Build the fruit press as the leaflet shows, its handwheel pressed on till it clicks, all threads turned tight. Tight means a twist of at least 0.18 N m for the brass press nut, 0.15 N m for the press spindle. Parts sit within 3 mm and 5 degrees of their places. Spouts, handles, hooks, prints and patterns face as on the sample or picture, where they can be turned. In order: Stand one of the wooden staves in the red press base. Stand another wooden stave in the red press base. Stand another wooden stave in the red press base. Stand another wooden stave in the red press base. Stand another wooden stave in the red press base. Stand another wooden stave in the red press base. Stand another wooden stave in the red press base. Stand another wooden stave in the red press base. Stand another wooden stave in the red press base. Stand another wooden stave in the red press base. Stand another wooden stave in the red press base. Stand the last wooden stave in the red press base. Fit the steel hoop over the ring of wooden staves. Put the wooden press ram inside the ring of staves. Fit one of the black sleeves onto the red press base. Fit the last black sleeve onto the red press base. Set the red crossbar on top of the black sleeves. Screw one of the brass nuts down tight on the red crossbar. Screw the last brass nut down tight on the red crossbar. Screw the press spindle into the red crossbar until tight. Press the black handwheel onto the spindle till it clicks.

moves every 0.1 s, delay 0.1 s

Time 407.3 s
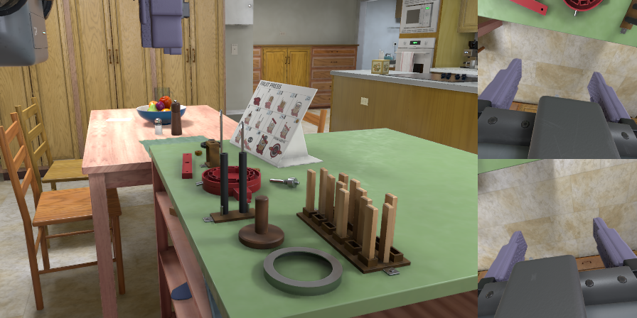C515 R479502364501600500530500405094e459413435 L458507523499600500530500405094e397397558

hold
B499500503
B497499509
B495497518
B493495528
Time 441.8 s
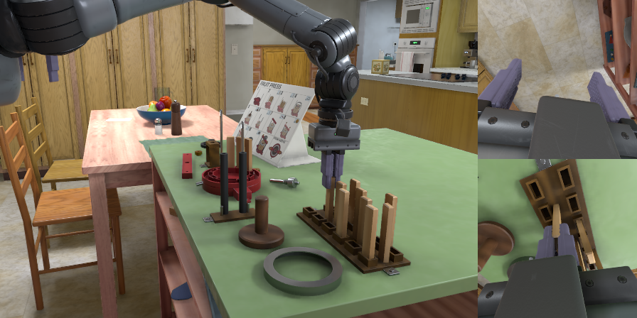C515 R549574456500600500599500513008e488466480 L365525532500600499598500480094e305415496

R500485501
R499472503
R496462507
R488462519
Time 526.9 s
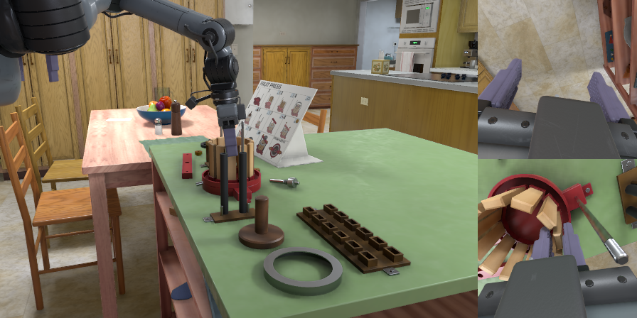C515 R496569507511599500505500400018e422468514 L364525532500600499598500480094e305415496

R500465500
R500456500e493471490
R501451500
R502454495500501501518
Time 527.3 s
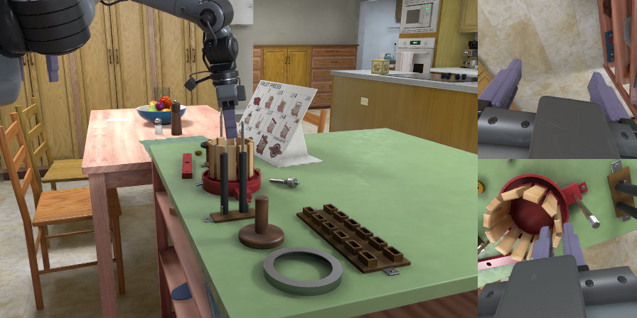C515 R496555507511599500505500400018e419460511 L364525532500600499598500480094e305415496

R505463486
R511477474500502501500
R515492463500504502500
R518504456500504502500e530495497
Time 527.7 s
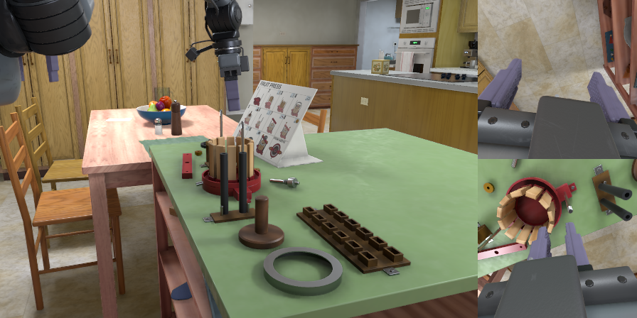C515 R499539501510599501503500400031e420451507 L364525532500600499598500480094e305415496

R518511454500504502500e535499497
R518516454500504502500e539503497
R518520455499504501500e541507497
R518521456499504501500
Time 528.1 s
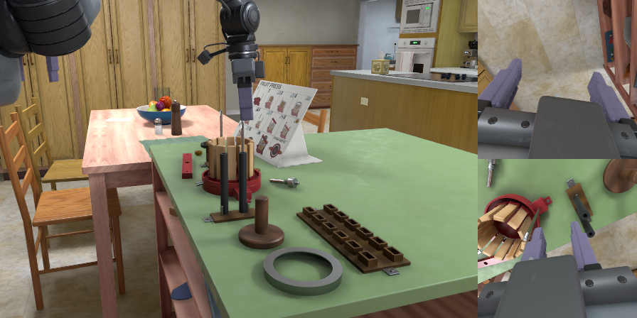C515 R506543481507600500497501400036e435450505 L364525532500600499598500480094e305415496

R518521456500504502500
R518522456500504502500
R517523457500504501500
R517524457500504501500
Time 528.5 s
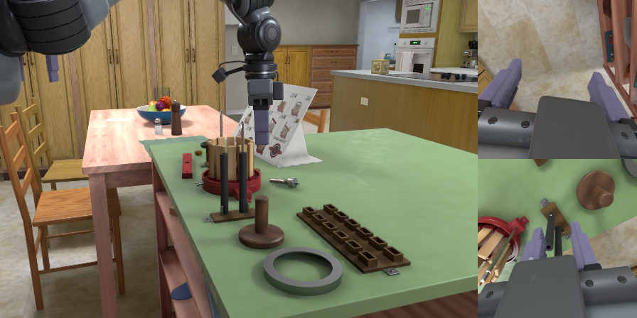C515 R514553461504600500491500400036e455455502 L365525532500600499598500480094e305415496

R517524458500504501500e544514477
R517525458500503501500e543514474
R517527460500503501500
R516529461500504501500
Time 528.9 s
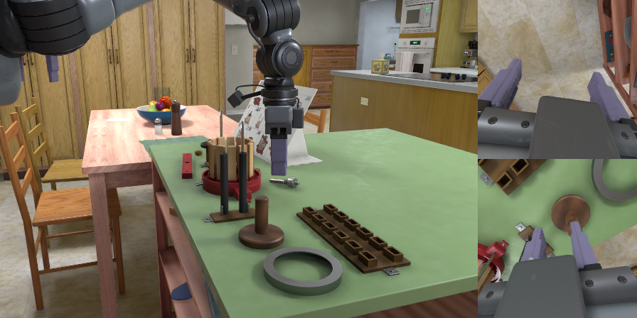C515 R522564443502600500485500401036e475461492 L365525532500600499598500480094e305415496

R515531462500504501500
R513534466500503501500
R511536473500502501500
R508531481
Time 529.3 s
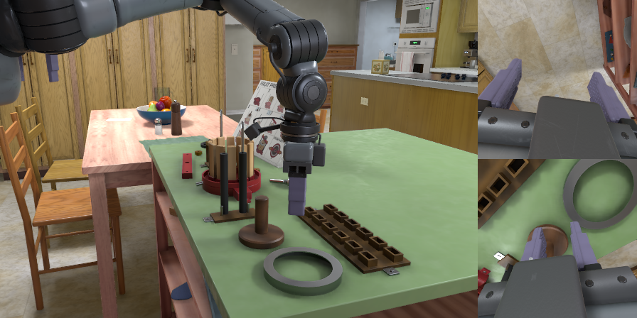C515 R528577426500600500480500402036e491471479 L365525532500600499598500480094e305415496

R504523491
R501513497500501499500
R500505500
R500501500500500500500
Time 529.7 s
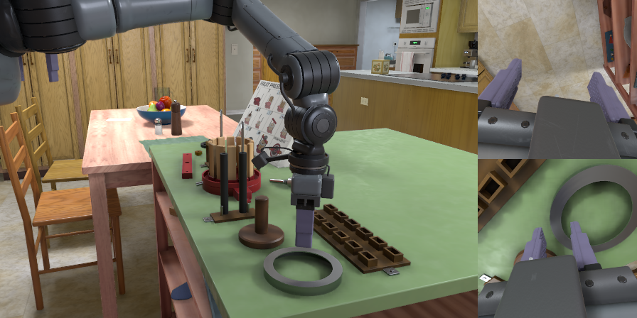C515 R530588421500600500478500402036e496478473 L364525532500600499598500480094e305414496

hold
hold
R500507500
R500514500e504503493
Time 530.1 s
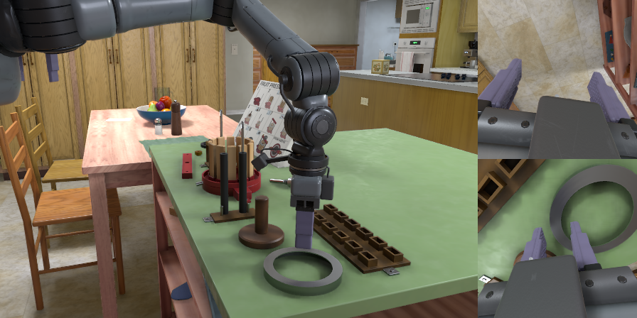C515 R530589421500600500478500402036e496478472 L365525532500600499598500480094e305415496

R500517500e504506494
R501515500e503506496
R500509500e502505497
R500503500
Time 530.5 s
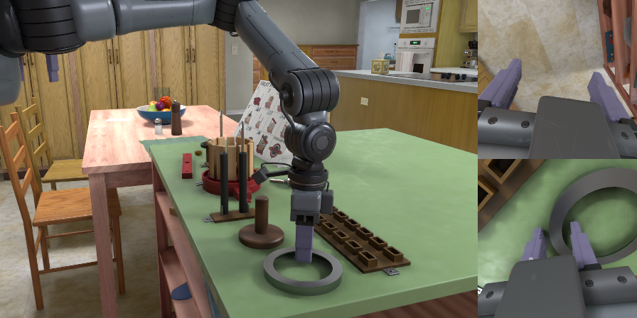C515 R530595421500600500478500402036e498480470 L364525532500600499598500480094e305415496

hold
R500500500500500500464
R500500500
hold
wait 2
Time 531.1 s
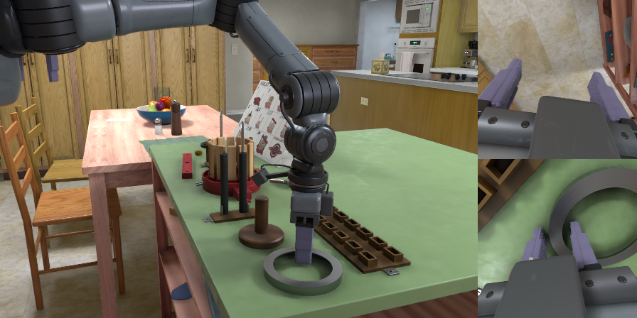C515 R530596421500600500478500402034e498481470 L365525532500600499598500480094e305415496

hold
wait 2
R500499500
R500493500
R500484500
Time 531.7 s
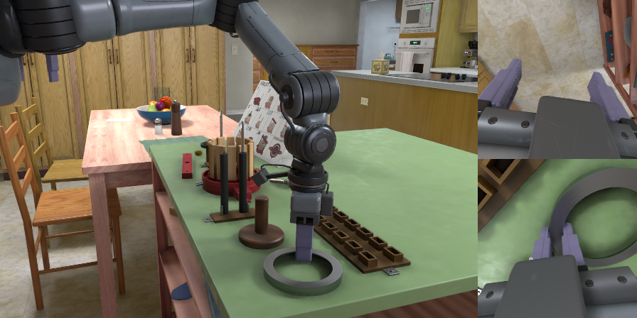C515 R530596421500600500478500402017e498481470 L364525532500600499598500480094e305415496

R499470504
R497458510
R494455521
R492458531
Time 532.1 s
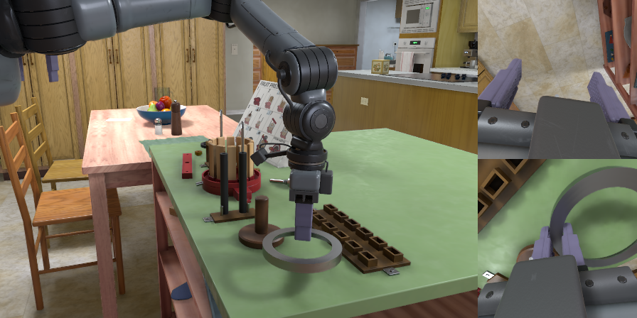C515 R530583423500600500478500402017e494475475 L364525532500600499598500480094e305415496

R489464538e470474528
R488468541e467475527
R488472544e464478526
R487475546e462481525
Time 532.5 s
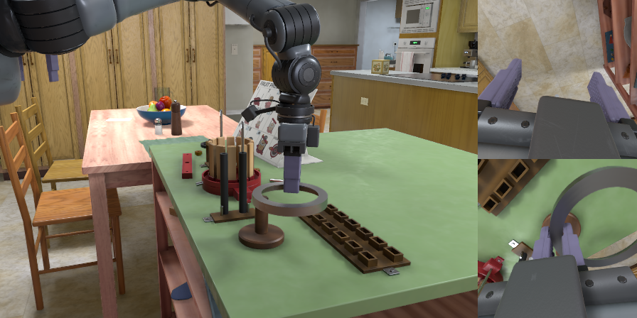C515 R525567438500600500478500402017e481463487 L365524532500600499598500480094e305415496

R486477547e461483523
R487479547e461484519
R486480547e461486516
R486479548e462486513
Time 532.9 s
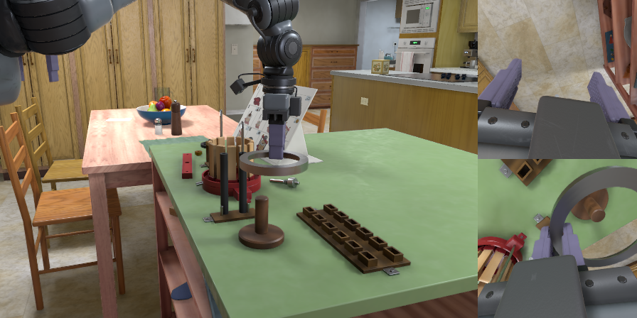C515 R520557459500600500478500402017e464456497 L364525532500600499598500480094e305415496

R487479549e464486510
R487479548e466488507
R486480548e468489505
R486480548e471489503
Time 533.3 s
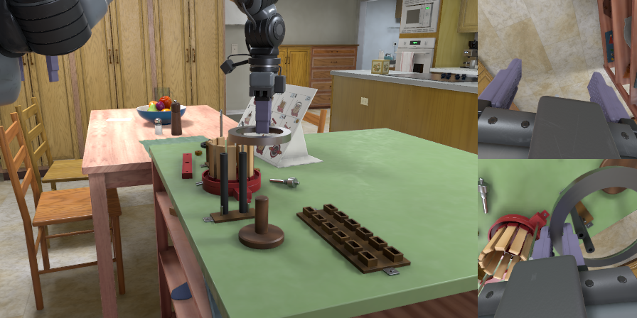C515 R513548480500600500478500402017e448450502 L365525532500600499598500480094e305415496

R487482549e474491502
R487484549e478492500
R486486550500500500500e482494500
R485489551e486497501
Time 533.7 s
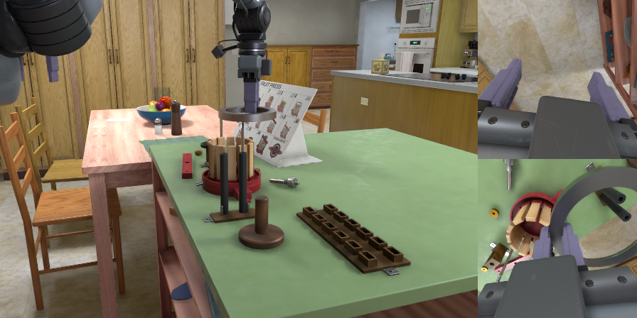C515 R508540502500600500478500402017e437446503 L364525532500600499598500480094e305415496

R485496552e490501502
R486504550e495505503
R488516543e499512507
R491528534e502518510
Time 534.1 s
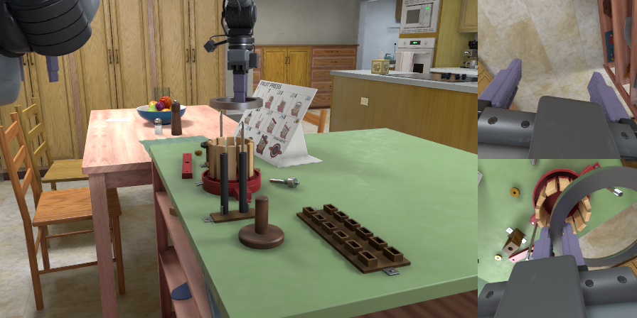C515 R501538524500600500478500402017e432446504 L364525532500600499598500480094e305415496

R494539521e504522511
R498543509e504523510
R500535502e503519508
R500521499e502512505
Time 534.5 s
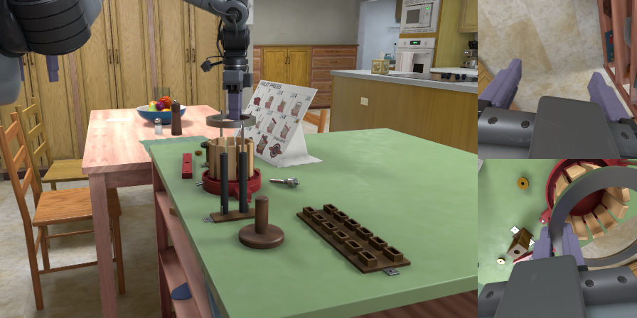C515 R498554535500600500478500402017e434455508 L364525532500600499598500480094e305415496

R501509500e500505502
Re500501500
hold
R500499499499500500500
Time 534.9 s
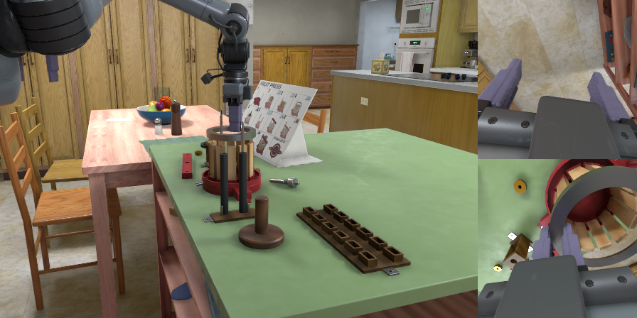C515 R498560535500600501478500402017e435459510 L364525532500600499598500480094e305415496

hold
R500500500
R500504500
R500508500
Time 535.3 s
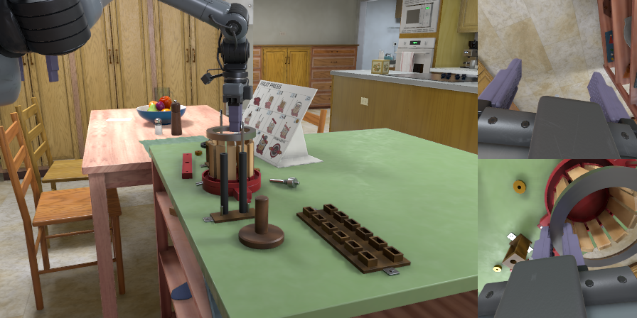C515 R498560535500600500478500402017e435459510 L364525532500600499598500480094e305415496

R499511500
R500511500
R500510500
R500508500
